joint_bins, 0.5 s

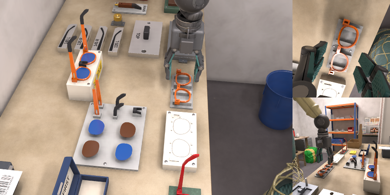R joints 148 -5 23 114 -14 -36 116, 631 -2 82, 0 0 -100, -99 -13 0, 65. Torso joints 513. Camera 566 748 684, 16 -71 -69, -97 -24 2

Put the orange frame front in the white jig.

121 124 124 132 128 140 128 123 128
